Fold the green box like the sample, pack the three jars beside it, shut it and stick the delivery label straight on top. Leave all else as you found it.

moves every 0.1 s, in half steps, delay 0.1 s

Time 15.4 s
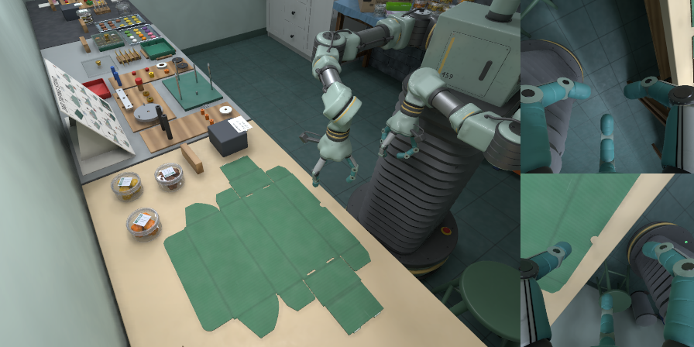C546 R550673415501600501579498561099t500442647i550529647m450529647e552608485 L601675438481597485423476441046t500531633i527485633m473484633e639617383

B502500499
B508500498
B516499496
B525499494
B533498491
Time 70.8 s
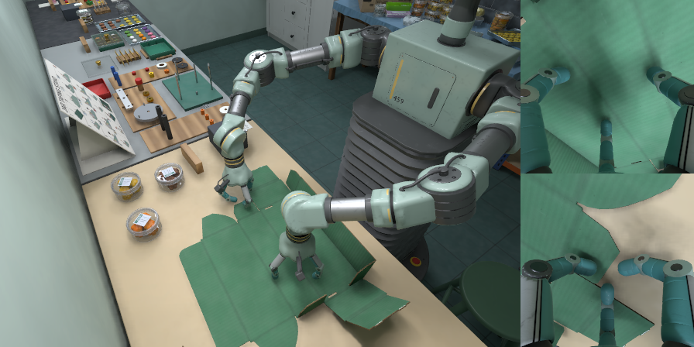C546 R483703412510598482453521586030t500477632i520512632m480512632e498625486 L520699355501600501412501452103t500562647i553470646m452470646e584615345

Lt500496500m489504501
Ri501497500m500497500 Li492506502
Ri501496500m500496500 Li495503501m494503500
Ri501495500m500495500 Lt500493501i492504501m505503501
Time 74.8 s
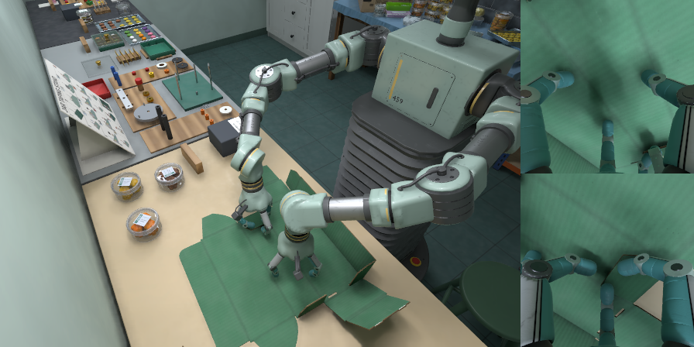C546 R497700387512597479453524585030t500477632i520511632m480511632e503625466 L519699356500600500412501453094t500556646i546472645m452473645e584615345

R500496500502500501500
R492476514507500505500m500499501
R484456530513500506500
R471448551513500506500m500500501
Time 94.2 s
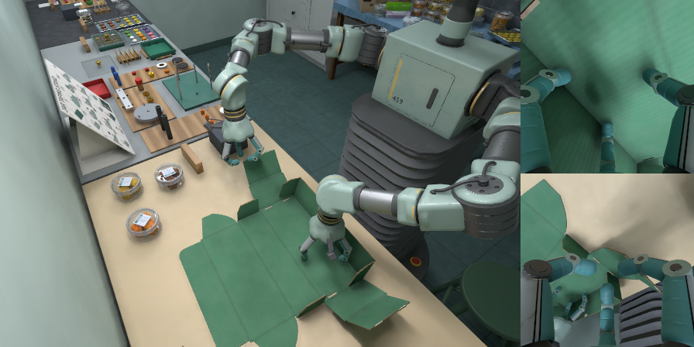C546 R484667423507599488575503566030t500477633i520511633m480512633e497604497 L540699367500600500411501454100t500558647i549470646m448471646e595611335

R501514457505548496500 Li487504502
R501514457507548497500 Li488504502m509507502
R500512456507550497500 Li489505502
R501512454507550497500 Lt500495501
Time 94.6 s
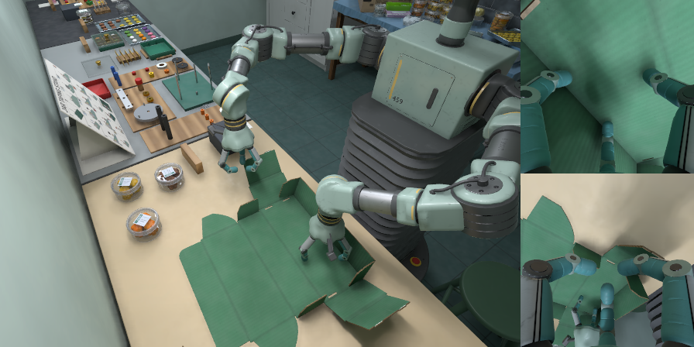C546 R484669417506599489588500547030t500477633i520511633m480512633e497606491 L540699367501600500412501453100t500558646i548470646m448471646e595611335

R501512454507548497500 Li490505502
R502514455507548497500 Lm509507501
R503512458506546499500 Li491504502m510507501
R502510470503534500500 Li491504502
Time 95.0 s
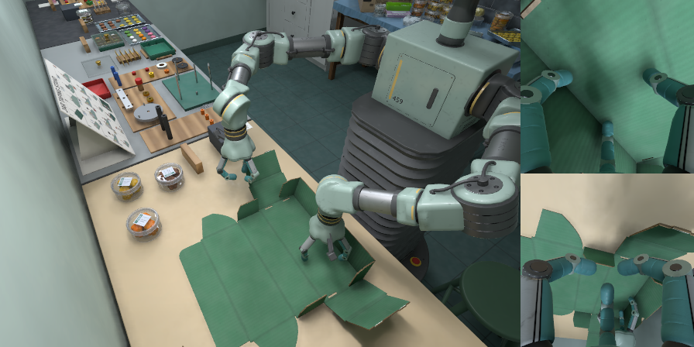C546 R484672410505600492598496518030t500477633i520511633m480512633e498608481 L540699367501600501412501453099t500558647i548471647m449471647e595611335

hold
Li492504502
hold
Li493504501m510507500
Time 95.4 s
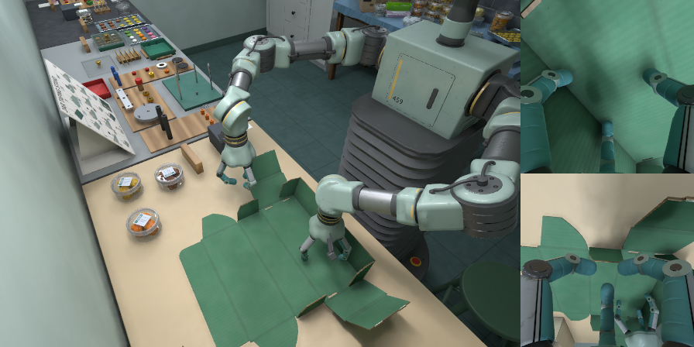C546 R484673407504600492600496507030t500477633i520511633m480512633e498609479 L540699367501600500412501453099t500558647i548471647m449471647e595611335

Lt500495500
R503518485501504498500 Li494504501m511507500
R504554463501512498500
R506582453501516498500 Lm509505501
R507592456501514498500 Li495504502
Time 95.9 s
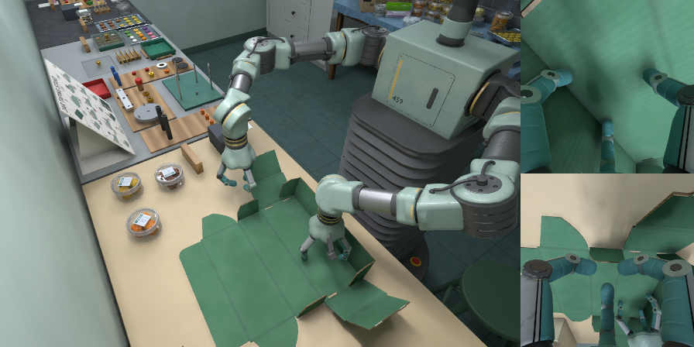C546 R484677404505600492600495503030t500477633i520511633m480512633e499613475 L540699367501600500412501452097t500558646i548471646m452473646e595611335

R506586470 Lm507504502
R504578483 Lm506503502
R504560491 Lt500496501i496504502m505503502
R503538495 Lm504502502
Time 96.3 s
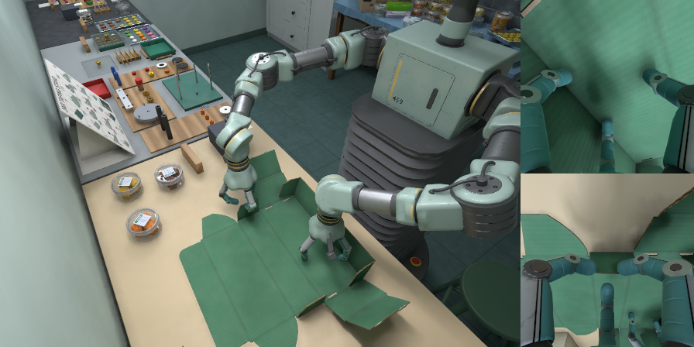C546 R485689400505600492600495498030t500477633i520511633m480512633e500619471 L540699367501600501412501452097t500558646i549471647m453473646e595611335

hold
Li497504501m503502501
Lm502501501
hold
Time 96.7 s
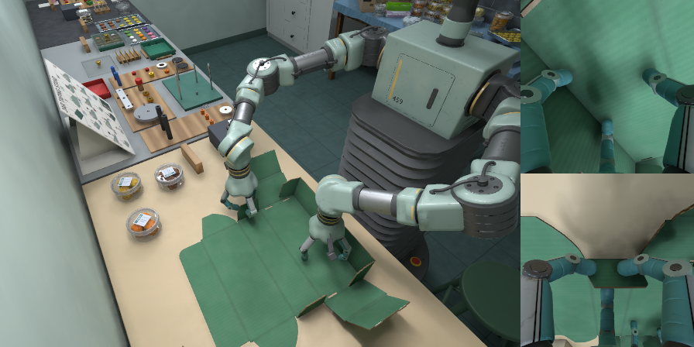C546 R485694399505600492600495498030t500477633i520511633m480512633e501622470 L540699367501600501412501452096t500557647i549471647m453473647e595611335

Rt500505500i496498500m504498500 Li498504501m501500501
Rt500506500i496497500m504497500 Lt500497500
Ri495497500m504497500 Li498504502m500499501
Rt500504500i495497500m504497500 Li499504502
Rt500504500i495497500m505498500 Lm499499501
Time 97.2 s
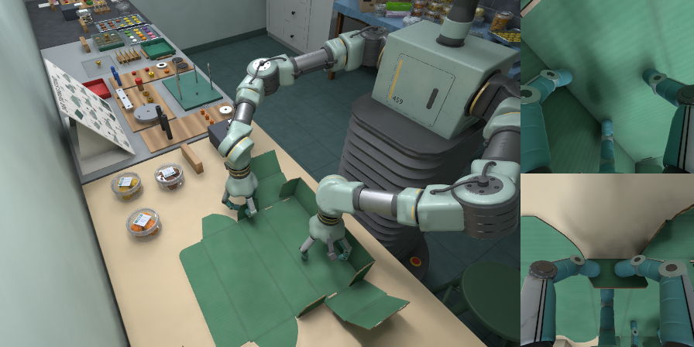C546 R485694399505600492600495498021t500482633i516509633m484509633e501622470 L540699367501600501412501452097t500557647i549471646m453473647e595611335

Ri495497500m505498500 Lm498499501
Rt500504500i495497500m505498500 Lm498498501
Rt500504500i495497500m505497500 Li500504502m497498501
Rt500505500i495497500m504497500 Lt500498501m496497501
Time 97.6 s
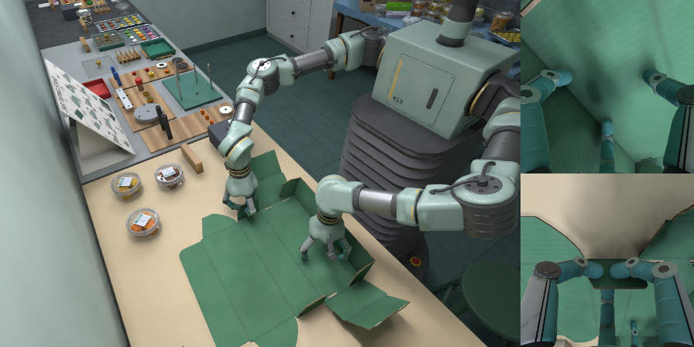C546 R485694399505600492600495498010t500486633i511506633m489507633e501622470 L540699367501600501412501452097t500557647i549471646m453473647e595611335

Rt500505499i499500499m500499499
Rt500505500m500500499 Li501504502m495497501
Rt500506499
Rt500503498i495497497m506497497 Lm494496500
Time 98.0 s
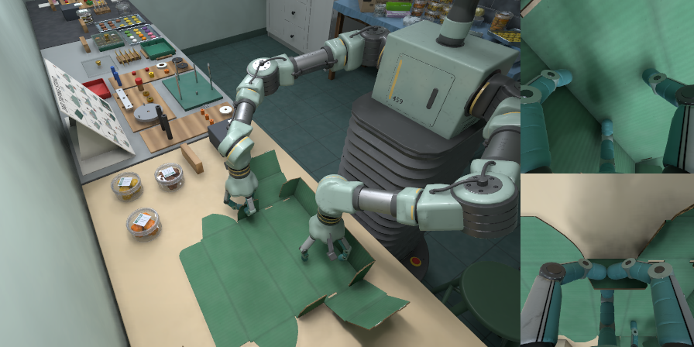C546 R485694399505600492600495498004t500492633i508505633m489507634e501622470 L540699367501600500412501452097t500557647i549471647m453473647e595611335

Rt500508492i486492489m514491488 Li502505501
Rt500514487i480488481m521487480 Lt500499500m493495501
Rt500516485i479489479m523486477 Lm492495501
Rt500516486m522487478 Li503505501
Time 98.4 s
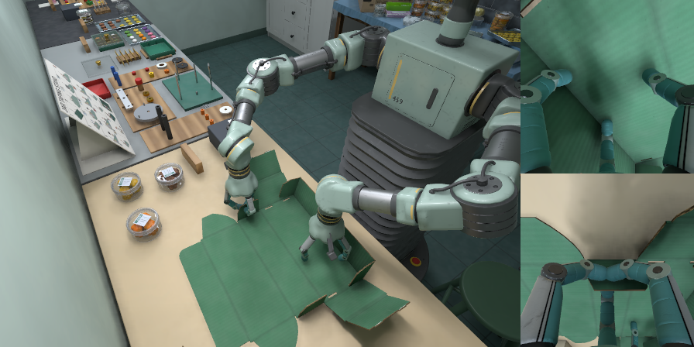C546 R485694399505600492600495498001t500492632i506503631m491506632e501622470 L540699367501600500412501452097t500557647i549471647m453473646e595611335

Lm491495500
Lm490494500
Li504505501
Lm489494500
Lm488493500
Lt500499500
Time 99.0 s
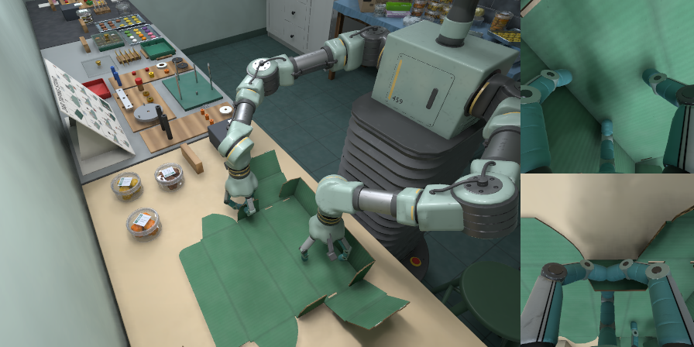C546 R485694399505600492600495498001t500493632i506502631m491506632e501622470 L540699367501600501412501452097t500557647i549471646m453472647e595611335

Lt500500501i505505501m489493500
Lt500500501m491495500
Lt500500501
R502496497499500502500 Lt500501500m495497500
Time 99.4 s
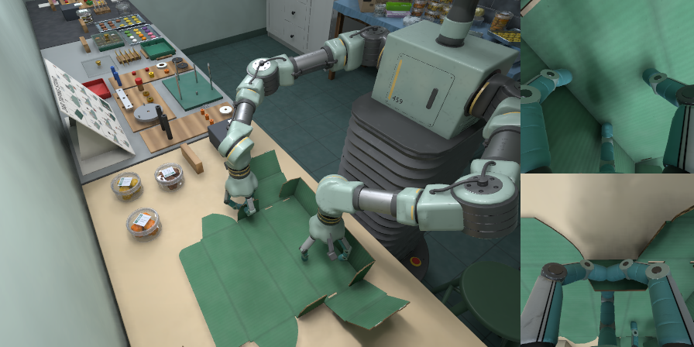C546 R485694399505600492600495498001t500493632i506502631m491506632e501622470 L540699367501600500412501452103t500558647i549471646m445468647e595611335

R510488502498500506500 Lt500500499i506504502m498499500
R520480507495502514500 Lm499499500
R529474511493502517500e488478538 Lm501500500
R536474515492502519500 Lt500500501
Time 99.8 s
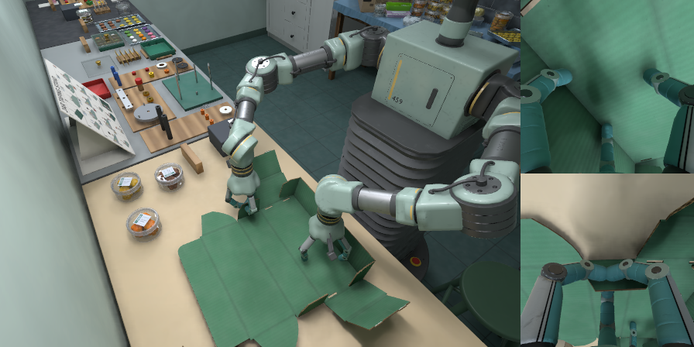C546 R486693400500600491600500498000t500493632i506502632m490506633e500622472 L540699367502600500412502452104t500558646i549471646m444467646e595611335

R540476516492500519500 Lm502502500
R545478517492500519500 Lm503503501
R545482517492500519500 Li506504501m503505501
R546484515492500519500 Lm504506501
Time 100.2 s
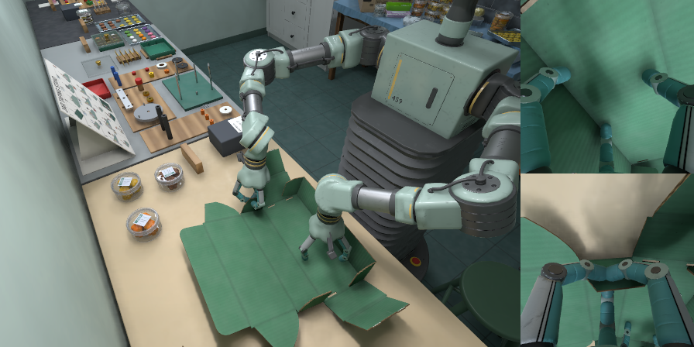C546 R491691403489598487599510497000t500493632i505502632m490506633e499619479 L540699368501600500412501452105t500556646i553472647m446466646e595611335

R545488517492500519500 Lt500502501i501503501m505506501
R546494518492500519500 Lt500503501i500503501m505508501
R538498512 Li499503501m505508502
Lt500505501i497504501m505508502
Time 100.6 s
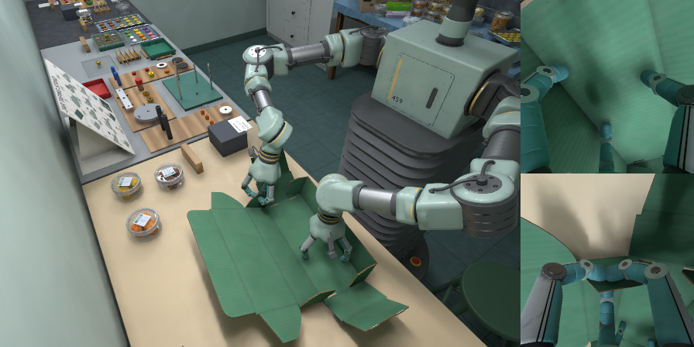C546 R496689406477596482597522495000t500492632i505502632m490505633e498618484 L541699368501600500412501453103t500555646i556471647m447468646e595611335

Lt500506501i496503501m505508502
Lt500507501i495503501
Li494503501m506509501
Lt500508501i493503501
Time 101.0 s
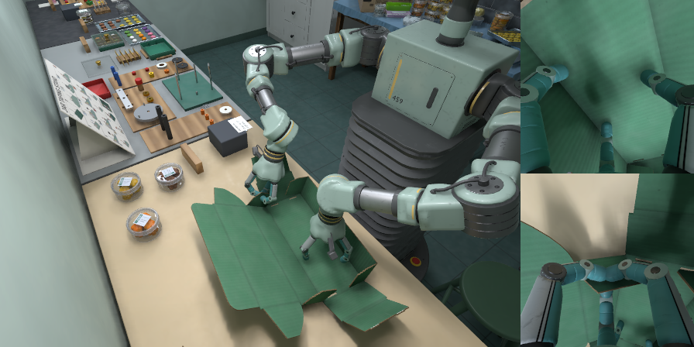C546 R497689406476595481597524495000t500492632i505501631m489504633e498618484 L541699368500600500412500453103t500555647i556471646m447469646e595611335

R514502500500498500500 Lt500509501i492503501m507509501
R523502506498498503500 Li491503501m508510501
R532502510497498508500 Lt500510500i490503501
R538504512496498509500 Li489503502m509510501
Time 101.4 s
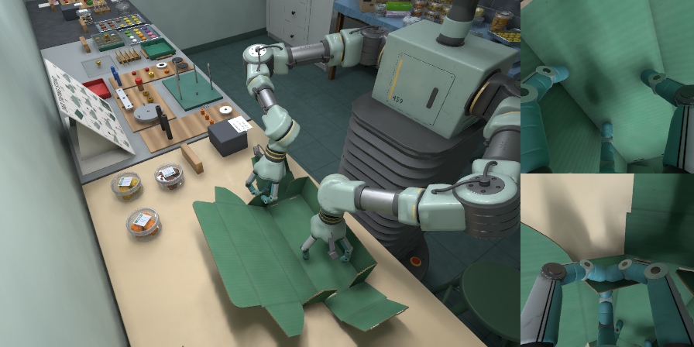C546 R499689407474594480596526495000t500492631i505502631m489504633e498618485 L541699368500600500412500453103t500555647i555472646m447469646e596611334

R541506514496500509500 Lt500510500i488502502
R541510514495500511500 Lt500511500i487502502m510510501
R540514513495500511500 Li486502502
R538516515496500509500 Li485502502m509508501
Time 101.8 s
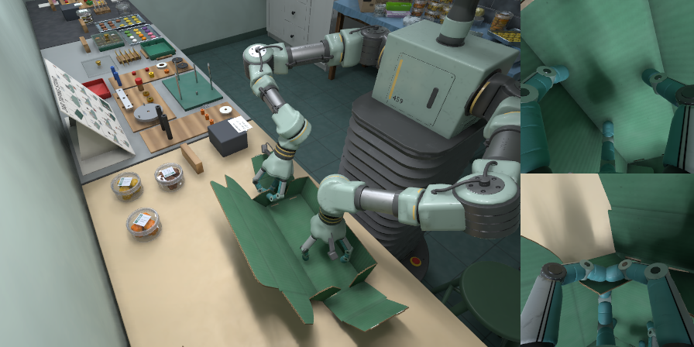C546 R503689409468592478595531493000t500493631i505502631m488503633e498618485 L541699368500600500412500453102t500557647i555471646m449472646e596611334

R537520514496498509500
R535524513496500509500 Lt500508499i484503501m509506501
R529522511497500508500 Lm508504501
R521518508 Lt500506499i483503501
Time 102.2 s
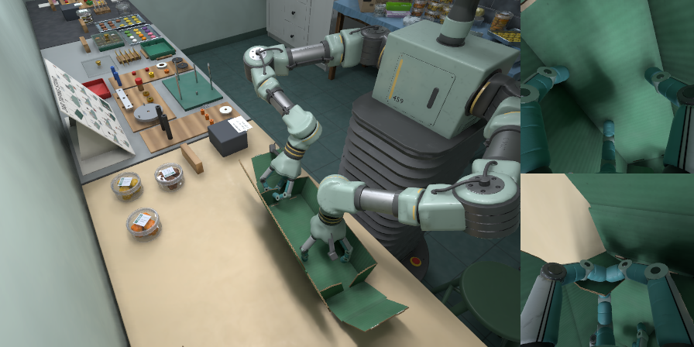C546 R508691411462589475592538492000t500493631i505502631m488502633e498620484 L541699367501600501412501453104t500562646i553471646m450474646e595611335

Lt500503500m508503502
Lt500502500i485503501
R506508502501498498500 Lt500501501m508502502
Lt500500501
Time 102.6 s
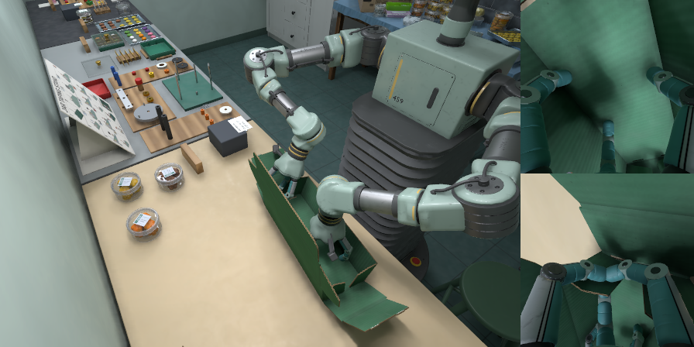C546 R509692411460588474592539492000t500493631i505502631m488502633e498621484 L541699367501600501412502452100t500562646i548471646m450473646e595611335

R504508501 Lt500500501i490503502m508502502
Lt500499500
R508512503500500500500 Lt500499500i492503502m507502501
R510514502 Lt500498500i493503502m507501501
Lt500498500i494504502
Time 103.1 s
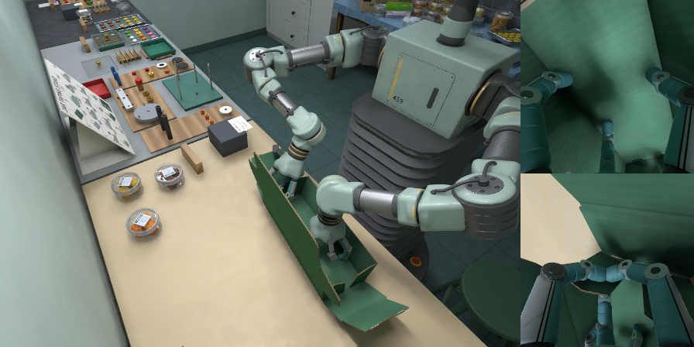C546 R509692411460588473592539492000t500493631i505502631m488502633e498621484 L540699367501600501412502452099t500561646i546470646m451472647e595611335

Lt500497500
R506510502 Li495504502m506501501
Lt500496501i496504502
Li497504502
Lt500495501m505500501
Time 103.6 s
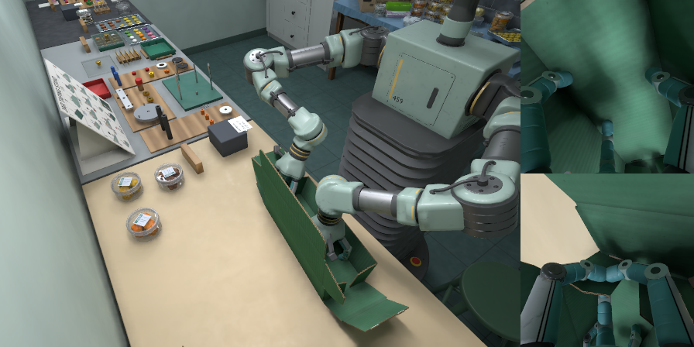C546 R510692411460587473591540492000t500493631i505502631m488502633e498622484 L540699367501600501412502452099t500560647i547470647m451472647e595611335

L511516498499502502500i498504502
L515480496498506503500t500495500i499504502
L518440495497508508500t500495500i500504502m504500501
L517402497498510510500t500498500
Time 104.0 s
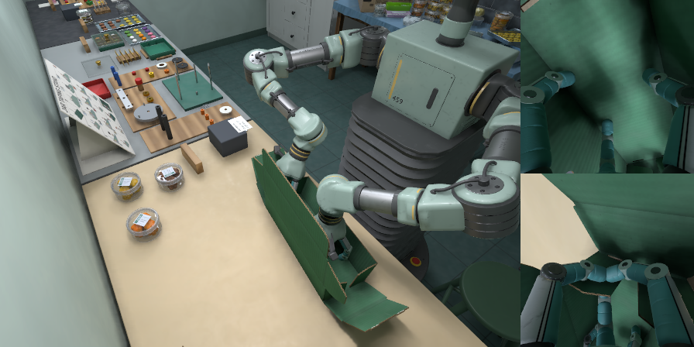C546 R510693411460588473592539492000t500493631i505502631m488503633e498621484 L542697367501600500412501453092t500556647i546474648m454472648e596609334

R503506502502500501500 L514374500496508512500t500501500i503498499m497499500
L515370503495508511500t500502500i504497498m495499499
L513392502495508507500t500502500
L509432501497506505500
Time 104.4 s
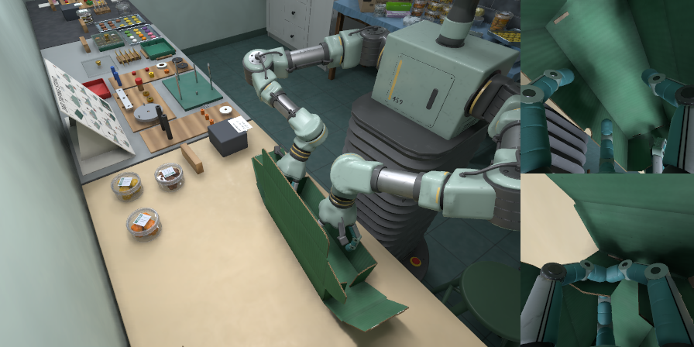C546 R510693411459587474591540492000t500493631i505502631m488502633e498621484 L543678367494600498410494458098t500557647i549472647m451471647e602596331

hold
hold
hold
hold
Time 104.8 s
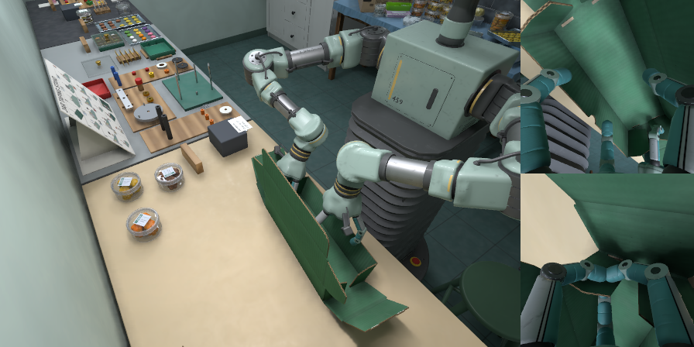C546 R510693411459587474591540492000t500493631i505502631m488503633e498621484 L544674367493600497409493459100t500557647i550471647m450471647e604593331

hold
hold
L500498500
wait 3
L517484475507486505500t500495500i496502500m503502500
L532470447512472511500t500487500i489506500m510506500
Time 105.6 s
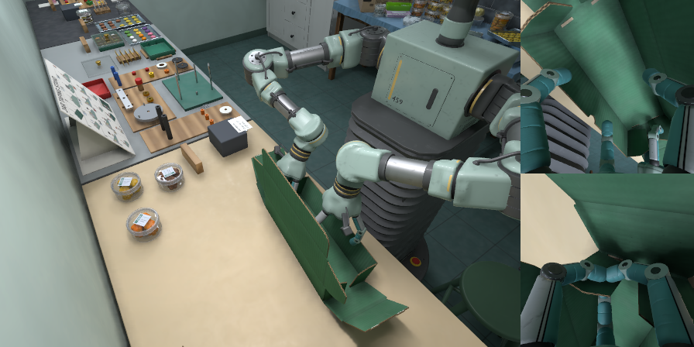C546 R510693411459587474591540492000t500493631i505502631m488503633e498621484 L544674366493600497410493458098t500557647i550472647m450471647e604593331

L547458423517460517500m510506500
L554456413519456518500i490506497m510506498
L555454412520454517500t500496499i496502500m504502500
L555454412521454515500t500496496i496502497m504502497
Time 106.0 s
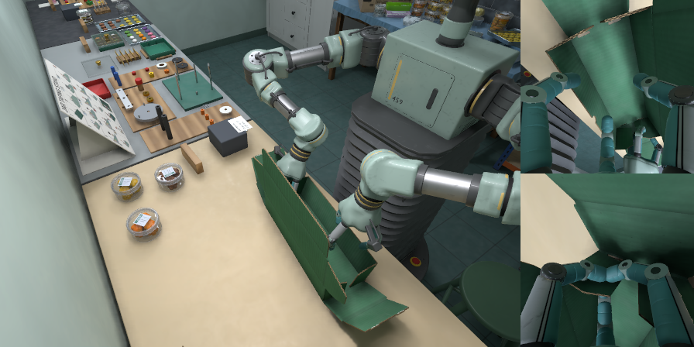C546 R510693411459587474591540492000t500493631i505502631m488502633e498621484 L550668355485599504420490440074t500545647i539478645m461477646e618594324

L552454412524456515500t500497499i495502499m505503499
L552456412524456515500t500493500i488506497m512507497
L552462409526458511500t500498500i498501500m502502500
L553470408529458508500t500495498i495503499m505503499e595516491
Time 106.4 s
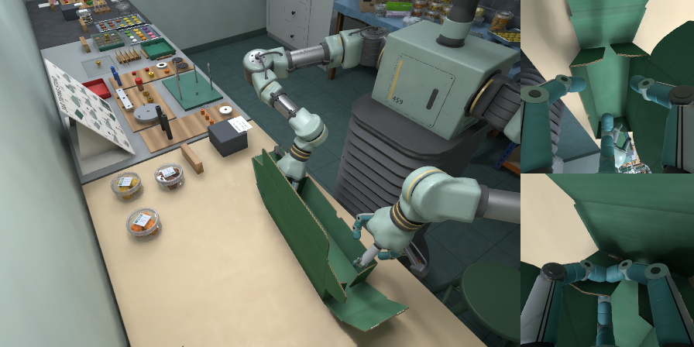C546 R510693411459587474591540492000t500493631i505502631m488502633e498621484 L558661341475596511438493421058t500539645i531482643m469482644e639596318

L554480403532460503500t500493497i493505498m507504498
L553486400533460501500t500503499i504498500m496497500
L553490398536462498500m494496500
L553494398537462497500
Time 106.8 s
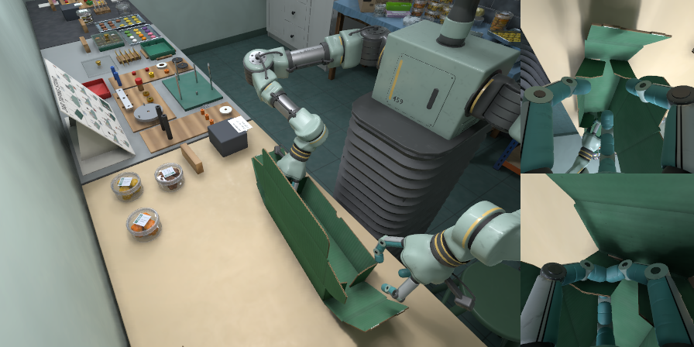C546 R510693411459587474591540492000t500493631i505502631m488502633e498621484 L567658324469592523460510409059t500539643i532482643m468481644e656600317

L552500402538464495500i504498500
L550508408538464495500
L549526424538466495500
L546546442540466496500
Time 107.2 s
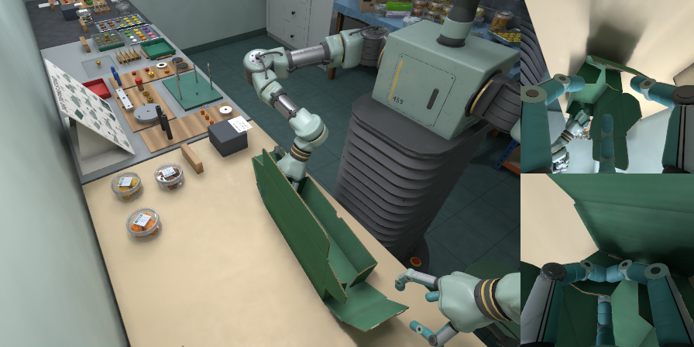C546 R510693411459587474591540492000t500493631i505502631m488502633e498621484 L575659309465587536479530407066t500541644i535480643m465479643e660604317

L545566461540468496500
L540574474540472496500
L531558487530480496500
hold
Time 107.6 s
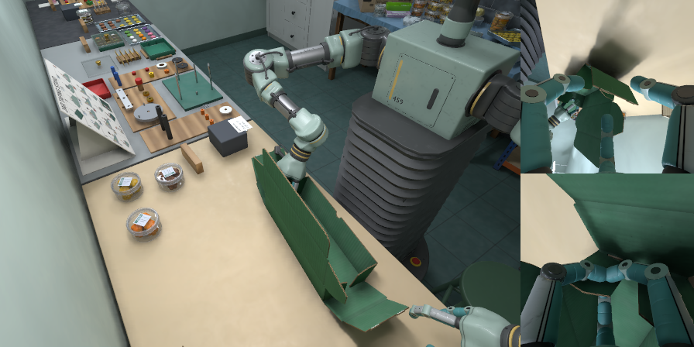C546 R510693411459587474591540492000t500493631i505502631m488502633e498621484 L581668304461579547493548413066t500541644i535480643m465479643e661609317

hold
R501506506
L500498503
hold
